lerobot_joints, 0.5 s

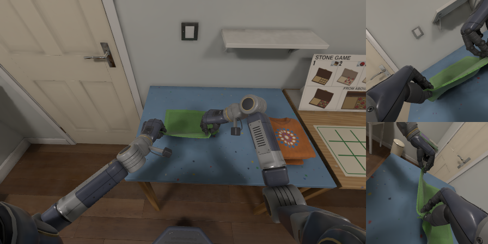R joints 21 36 -31 80 53 -86 -53, 530 -91 897, 3 7 -100, 34 94 8, 0, tips 8 37 125, 23 46 124, 9 53 128, -10 43 56, -22 42 51. L joints 71 34 -108 107 -15 -40 61, 526 109 897, 48 -18 -86, -86 7 -50, 0, tips 13 -38 125, 25 -49 125, 4 -51 127, -10 -43 56, -22 -41 51. Torso joints 603. Base. Camera 111 3 1460, 64 2 -77, 4 -100 0
{"right_j1.pos": 21.1, "right_j2.pos": 36.3, "right_j3.pos": -30.8, "right_j4.pos": 79.5, "right_j5.pos": 53.3, "right_j6.pos": -86.3, "right_j7.pos": -53.3, "right_grip.pos": 0, "right_thumb_x.pos": 7.9, "right_thumb_y.pos": 36.8, "right_thumb_z.pos": 124.8, "right_index_x.pos": 22.7, "right_index_y.pos": 46.0, "right_index_z.pos": 124.2, "right_middle_x.pos": 8.8, "right_middle_y.pos": 53.0, "right_middle_z.pos": 128.3, "right_ring_x.pos": -10.0, "right_ring_y.pos": 43.3, "right_ring_z.pos": 56.0, "right_little_x.pos": -21.9, "right_little_y.pos": 41.7, "right_little_z.pos": 50.8, "left_j1.pos": 71.0, "left_j2.pos": 34.5, "left_j3.pos": -108.1, "left_j4.pos": 106.7, "left_j5.pos": -15.1, "left_j6.pos": -40.4, "left_j7.pos": 60.7, "left_grip.pos": 0, "left_thumb_x.pos": 13.5, "left_thumb_y.pos": -37.6, "left_thumb_z.pos": 125.3, "left_index_x.pos": 24.7, "left_index_y.pos": -49.1, "left_index_z.pos": 125.3, "left_middle_x.pos": 4.4, "left_middle_y.pos": -50.9, "left_middle_z.pos": 126.6, "left_ring_x.pos": -10.3, "left_ring_y.pos": -42.6, "left_ring_z.pos": 56.0, "left_little_x.pos": -21.8, "left_little_y.pos": -41.4, "left_little_z.pos": 51.1, "t1.pos": 603.2, "forward.pos": 0.0, "left.pos": 0.0, "turn_left.pos": 0.0}

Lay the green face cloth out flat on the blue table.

{"right_j1.pos": 24.1, "right_j2.pos": 28.3, "right_j3.pos": -33.4, "right_j4.pos": 85.2, "right_j5.pos": 49.8, "right_j6.pos": -88.0, "right_j7.pos": -56.8, "right_grip.pos": 0, "right_thumb_x.pos": 16.9, "right_thumb_y.pos": 59.1, "right_thumb_z.pos": 117.7, "right_index_x.pos": 20.4, "right_index_y.pos": 38.7, "right_index_z.pos": 121.4, "right_middle_x.pos": 5.2, "right_middle_y.pos": 38.7, "right_middle_z.pos": 121.0, "right_ring_x.pos": -10.5, "right_ring_y.pos": 42.8, "right_ring_z.pos": 55.7, "right_little_x.pos": -21.5, "right_little_y.pos": 41.7, "right_little_z.pos": 50.9, "left_j1.pos": 90.5, "left_j2.pos": 30.1, "left_j3.pos": -130.0, "left_j4.pos": 107.4, "left_j5.pos": -36.4, "left_j6.pos": -36.0, "left_j7.pos": 71.2, "left_grip.pos": 0, "left_thumb_x.pos": 16.8, "left_thumb_y.pos": -60.3, "left_thumb_z.pos": 116.7, "left_index_x.pos": 21.1, "left_index_y.pos": -40.0, "left_index_z.pos": 121.9, "left_middle_x.pos": 4.9, "left_middle_y.pos": -41.1, "left_middle_z.pos": 121.2, "left_ring_x.pos": -10.5, "left_ring_y.pos": -42.3, "left_ring_z.pos": 56.1, "left_little_x.pos": -21.1, "left_little_y.pos": -40.6, "left_little_z.pos": 51.4, "t1.pos": 603.3, "forward.pos": 0.0, "left.pos": 0.0, "turn_left.pos": 0.0}
